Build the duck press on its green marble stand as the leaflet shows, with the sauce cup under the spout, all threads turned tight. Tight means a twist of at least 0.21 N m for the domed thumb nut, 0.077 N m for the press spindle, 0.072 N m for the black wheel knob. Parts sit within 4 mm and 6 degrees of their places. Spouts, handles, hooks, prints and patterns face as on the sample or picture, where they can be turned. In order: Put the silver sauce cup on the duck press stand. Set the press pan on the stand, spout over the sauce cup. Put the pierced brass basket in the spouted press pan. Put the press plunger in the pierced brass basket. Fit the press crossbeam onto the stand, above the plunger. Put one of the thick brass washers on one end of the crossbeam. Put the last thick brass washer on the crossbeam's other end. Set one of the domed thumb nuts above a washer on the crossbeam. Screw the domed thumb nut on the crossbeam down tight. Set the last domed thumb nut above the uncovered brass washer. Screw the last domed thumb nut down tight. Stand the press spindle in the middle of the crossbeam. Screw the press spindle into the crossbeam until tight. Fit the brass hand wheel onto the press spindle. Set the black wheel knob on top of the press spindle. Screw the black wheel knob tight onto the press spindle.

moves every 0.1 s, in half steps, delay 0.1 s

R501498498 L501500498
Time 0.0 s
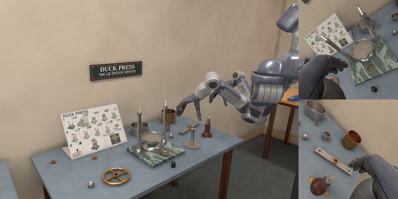C516 R629614638500600500423500564096t515488623i521606624m504606625r487607622l472604602e670616574 L560600534500600500577500436096t515512623i521394624m504394625r487393622l472396602e639592526

L500498498
L496496501502500501500
L489492507505500503500
L483488515509500504500e482502503
L477482522512502505500e474506503
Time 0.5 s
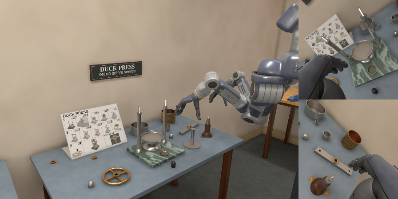C516 R629613638500600500423501564096t515488623i521606624m504606625r487607622l472604602e670616574 L559599535499600502577502436096t515512623i521394624m504394625r487393622l472396602e638592526

L470476528514502507500e468504504
L465472532518502508500e464502505
L460466537520504507500e458504505
L457460540523504509500e451504502
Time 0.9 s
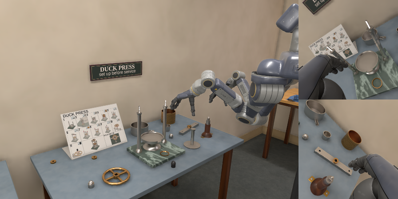C516 R629614638500600500423501564096t515488623i521606624m504606625r487607622l472604602e670616574 L552594542495599513576512436096t515512623i521394624m504394625r487393622l472396602e632593527

L453456541525504508500e449506501
L451452542527506510500e443506496
L450450540529506509500e438508491
L450448538531508507500e435508490
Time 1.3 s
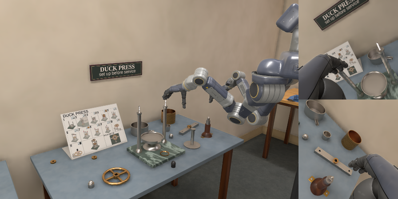C516 R629613638500600500423501564096t515488623i521606624m504606625r487607622l472604602e670616574 L543586551490596528573526436096t515512623i521394624m504394625r487393622l472396602e620594527

L449446536530508505500e430506485
L452448531532508502500e428508477
L455452526531510498500e429508471
L455454518530512496500e427506465
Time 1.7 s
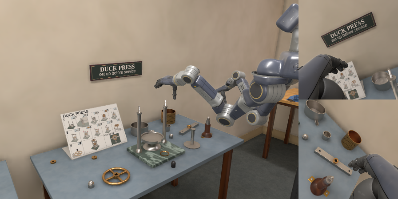C516 R629614638500600500423501564096t515488623i521606624m504606625r487607622l472604602e670616574 L530573562489585551567545440096t515512623i521394624m504394625r487393622l472396602e605595524

L455458509531512492500e427508459
L455466501531510486500e429510450
L457468493531510484500e432508445
L458468482529510482500e435504440
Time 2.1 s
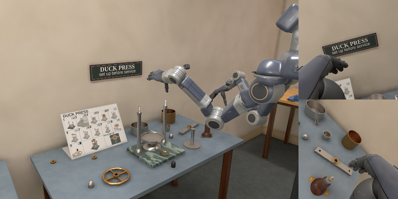C516 R629614638500600500423501564096t515488623i521606624m504606625r487607622l472604602e670616574 L520563565499572569565553446096t515512623i521394624m504394625r487393622l472396602e589597515

L461464475526510481500e436498436
L465456468521510486500e436490434
L472446464513510493500e433480433
L483438465500510502500e431466431
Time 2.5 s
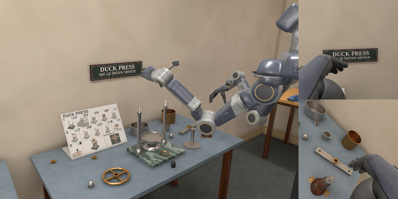C516 R629613638500600500423501564096t515488623i521606624m504606625r487607622l472604602e670616574 L511555561513557581568555451096t515512623i521394624m504394625r487393622l472396602e574596500

L494438470490508511500e433454431
L501446473481506515500e439448431
L503458470473504517500e445442431
L500472469470500518500e451438430
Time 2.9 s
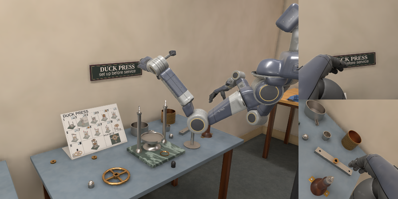C516 R629613638500600500423501564096t515488623i521606624m504606625r487607622l472604602e670616574 L509542554515563576561555443096t515512623i521394624m504394625r487393622l472396602e560587484

L495486466467496515500e461440429
L491498459464494511500e469438429
L488508452463492509500e477438427
L484516446465490507500e484440430
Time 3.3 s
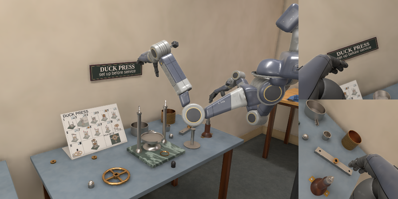C516 R629613638500600500423501564096t515488623i521606624m504606625r487607622l472604602e670616574 L507540545506582557557544431096t515512623i521394624m504394625r487393622l472396602e551573468

L481520443466488505500e491444434
L480524439468488502500e497446439
L482526437467486500500e502450444
L481524435471484499500e506452449
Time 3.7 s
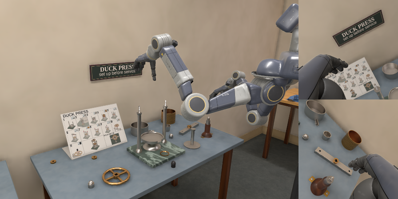C516 R629613638500600500423501564096t515488623i521606624m504606625r487607622l472604602e670616574 L502545532499594533562527426096t515512623i521394624m504394625r487393622l472396602e549561453

L484522436475486498500e508454452
L487520439477486498500e509462463
L490518445479486497500e509464469
L491514451483488498500e510470473
